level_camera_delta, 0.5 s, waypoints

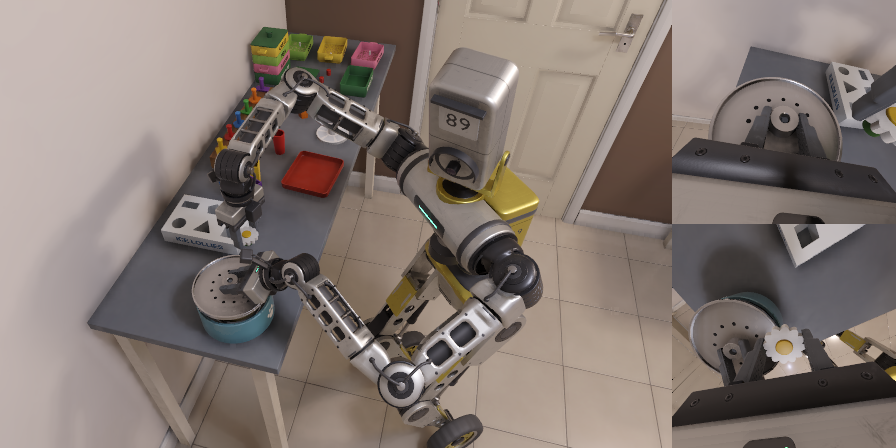R -210 868 779, -1 100 0, 49 1 87, 49. L -240 917 682, -80 53 27, 32 -1 95, 35. Base. Camera 1044, 0 73 68, 100 0 0

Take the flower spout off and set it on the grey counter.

R560565580500500499490 L500447474500495501490 B500500500
